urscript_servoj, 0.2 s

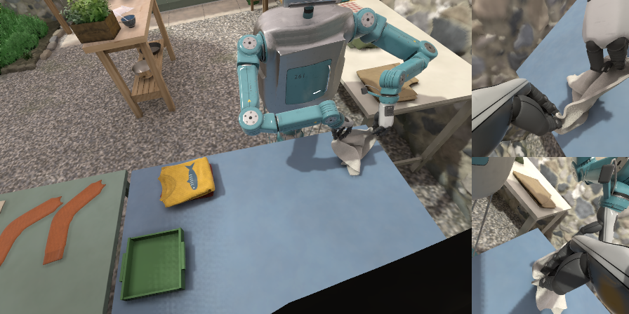R joints 68 19 -80 104 76 -61 -18, 362 62 126, 0 0 -100, -11 99 0, 2, tips 13 32 125, 21 49 125, 3 49 125. L joints 46 57 -53 133 44 -83 51, 394 209 135, -16 3 -99, -96 23 16, 2, tips 15 -34 125, 22 -52 126, 5 -51 125. Torso joints 335. Base. Camera 948 -444 938, -60 4 -80, 23 97 -12
servoj([1.1932, 0.3291, -1.3973, 1.8074, 1.3184, -1.0560, -0.3091]) # right
rq_move(251) # right
set_thumb([0.013, 0.032, 0.125]) # right
set_index([0.021, 0.049, 0.125]) # right
set_middle([0.003, 0.049, 0.125]) # right
servoj([0.7973, 0.9930, -0.9335, 2.3187, 0.7737, -1.4482, 0.8949]) # left
rq_move(250) # left
set_thumb([0.015, -0.034, 0.125]) # left
set_index([0.022, -0.052, 0.126]) # left
set_middle([0.005, -0.051, 0.125]) # left
set_torso([0.335])
set_base([0.000, 0.000, 0.0000])

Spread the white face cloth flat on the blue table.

servoj([1.2077, 0.3398, -1.3973, 1.8276, 1.3105, -1.0567, -0.2623]) # right
rq_move(255) # right
set_thumb([0.018, 0.060, 0.115]) # right
set_index([0.019, 0.031, 0.117]) # right
set_middle([0.004, 0.042, 0.122]) # right
servoj([0.8016, 0.9999, -0.9256, 2.3340, 0.7757, -1.4441, 0.8932]) # left
rq_move(255) # left
set_thumb([0.018, -0.059, 0.115]) # left
set_index([0.019, -0.034, 0.118]) # left
set_middle([0.005, -0.043, 0.121]) # left
